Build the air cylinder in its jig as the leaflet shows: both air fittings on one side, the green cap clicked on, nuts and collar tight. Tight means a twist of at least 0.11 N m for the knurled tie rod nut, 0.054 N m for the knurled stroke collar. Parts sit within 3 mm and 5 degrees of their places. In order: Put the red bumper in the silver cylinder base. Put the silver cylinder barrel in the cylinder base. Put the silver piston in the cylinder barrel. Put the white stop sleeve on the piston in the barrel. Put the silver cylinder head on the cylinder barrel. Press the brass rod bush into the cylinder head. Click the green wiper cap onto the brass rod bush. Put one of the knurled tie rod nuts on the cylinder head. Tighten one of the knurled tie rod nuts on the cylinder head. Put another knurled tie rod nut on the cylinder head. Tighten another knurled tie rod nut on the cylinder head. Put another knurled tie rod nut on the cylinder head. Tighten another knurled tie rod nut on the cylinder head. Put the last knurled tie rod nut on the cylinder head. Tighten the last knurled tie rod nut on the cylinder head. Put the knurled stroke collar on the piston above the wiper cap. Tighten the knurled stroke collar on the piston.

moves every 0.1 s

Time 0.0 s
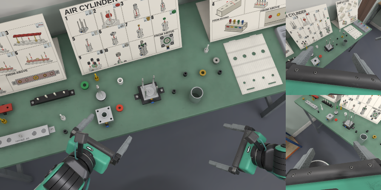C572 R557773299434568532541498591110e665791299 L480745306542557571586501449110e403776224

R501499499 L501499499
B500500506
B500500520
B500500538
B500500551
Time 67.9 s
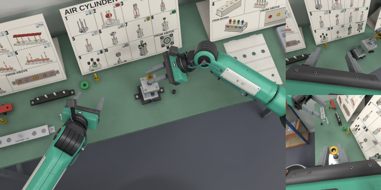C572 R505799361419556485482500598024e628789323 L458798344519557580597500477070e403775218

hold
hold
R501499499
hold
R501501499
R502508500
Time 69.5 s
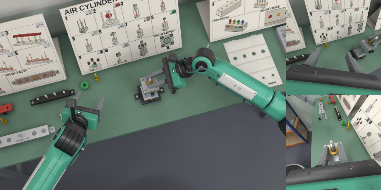C572 R505811361418556485482500598024e629795321 L458798344519557580597500477070e403775218

R501501499500500500510
R501501499500500500508
hold
hold
R503497499
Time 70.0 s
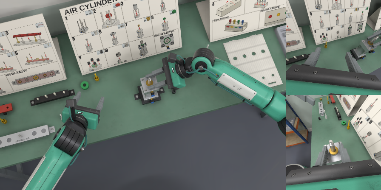C572 R505811361418556485482500598032e629795321 L458799344519557580597499477070e403775218

R511493501
R519487503
R527481504
R530479504
R528481504
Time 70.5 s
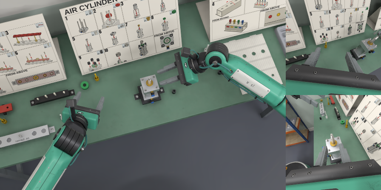C572 R517804363418556485482500598032e637792320 L458798344519557580597500477070e403775218

R521485503
R511492501
hold
hold
hold
R507498501500505500500 L496508506497505501478
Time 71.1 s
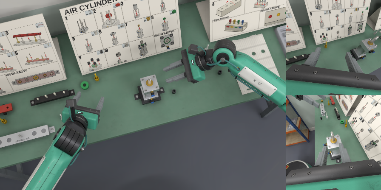C572 R521801364418556485482500598032e640791320 L458799344519557580597500477070e403775218

R515498503500510499500 L490518513494510502500
R524497506500515499500 L486525519492513503500
R530497508500520500500 L483530522490515504500
R536497509500524500500 L482532523490517505500
R539497509500526500500 L481532522490517506500
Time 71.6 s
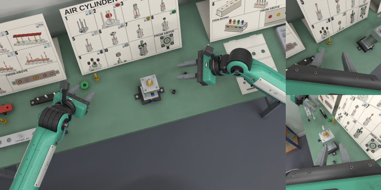C572 R534800368418557511513500599032e657788315 L450813354533570563589500454048e407776229

R540496509500526500500 L481531520491516506500
R539497509499525500500 L483529519492515506500
R535497507499523500500e524492488 L486524516494512506500
R529497506500519499500 L489519511495509505500
R522497504500514499500 L494510505497505503500
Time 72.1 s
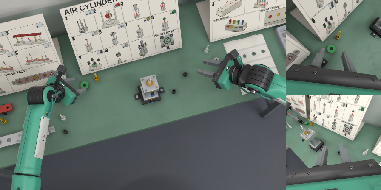C572 R553799372431557544554500584032e673784308 L441828364540581543574499433048e416779247

R515498503500510500500 L498503501
R509498501500506500500
R503499499
hold
hold
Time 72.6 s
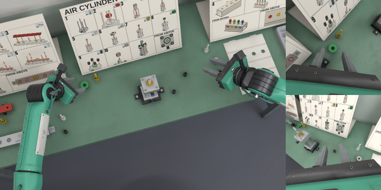C572 R557798373436558551562500579032e675784306 L441829364539582542573500432048e417780248

hold
hold
hold
R499499499
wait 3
L504509503
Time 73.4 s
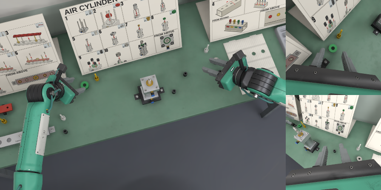C572 R557798373436558550562500579032e675784306 L441829364539582542573500432048e417780248

L508519507
L510524508
L508520508
L507516507
L507513505
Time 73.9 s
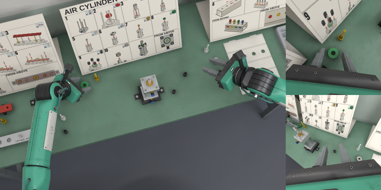C572 R557798373436558550562500579032e675784306 L445839369539582542573499432048e422784253

L504508502
hold
L500499499
L500499499500500500460
L500499499500500500460
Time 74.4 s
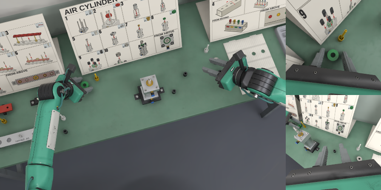C572 R557798373436558550562500579032e675784306 L446842370539582542573500432042e423785254

L500498499500500500460
L500498499501500500490
L500498499501500500490
L500499499500500500490
hold
